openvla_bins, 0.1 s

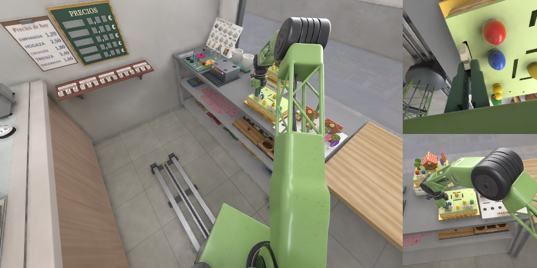R 405 -272 1080, 13 73 67, 81 -46 35, 6. Camera 760, 0 -62 -79

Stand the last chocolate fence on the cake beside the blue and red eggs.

127 130 131 128 128 128 15
